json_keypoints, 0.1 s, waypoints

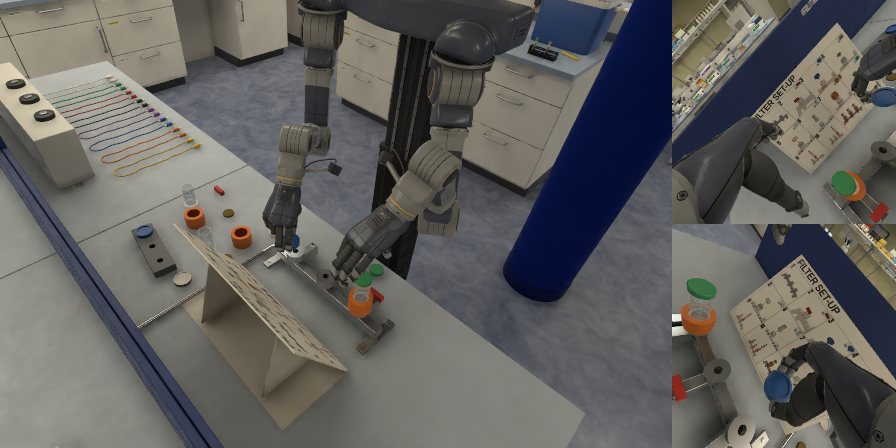R 439 66 180, 0 -1 -100, 84 54 0, 40, tips 14 18 124, 24 73 125, 7 73 125, -10 43 56, -22 42 51. L 443 300 292, 0 0 -100, -96 28 0, 96, tips 15 12 123, 21 -106 124, 4 -106 125, -13 -107 122, -28 -104 102. Base. Camera 874 627 895, -53 -50 -68, -71 70 4
{"right": {"points": [438.9, 67.3, 300.4, 413.7, 50.1, 180.5, 464.4, 82.6, 180.3], "thumb": [14.4, 17.8, 124.3], "index": [24.0, 73.1, 125.2], "middle": [6.7, 72.8, 124.7], "ring": [-10.1, 43.4, 55.8], "little": [-21.7, 41.9, 50.9]}, "left": {"points": [443.0, 299.9, 412.3, 386.9, 315.7, 292.5, 498.4, 283.8, 292.2], "thumb": [15.0, 12.0, 123.1], "index": [21.1, -105.7, 124.2], "middle": [4.0, -106.2, 125.3], "ring": [-12.5, -106.9, 121.5], "little": [-28.1, -104.4, 102.2]}, "base": [0.0, 0.0, 0.000]}

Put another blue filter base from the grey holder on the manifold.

{"right": {"points": [402.1, 129.0, 292.2, 385.7, 112.6, 172.2, 418.7, 144.8, 172.2], "thumb": [17.4, 32.8, 122.3], "index": [22.9, 64.9, 123.6], "middle": [6.5, 66.4, 123.1], "ring": [-10.3, 43.7, 55.6], "little": [-21.1, 41.0, 51.6]}, "left": {"points": [443.2, 299.5, 412.3, 387.1, 315.4, 292.4, 498.7, 283.5, 292.1]}}
